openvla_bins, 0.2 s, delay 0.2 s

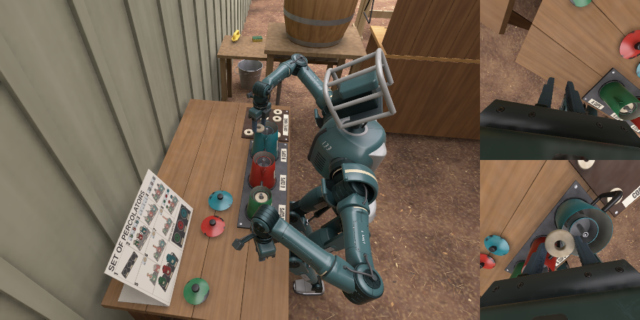R 92 -161 1380, 0 69 73, 68 -53 51, 54. L 67 304 930, -1 69 72, -25 -70 67, 24. Base. Camera 1103, 0 -69 -72

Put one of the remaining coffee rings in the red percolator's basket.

132 158 106 128 128 128 117 128 128 128 128 128 128 56 128 128 128
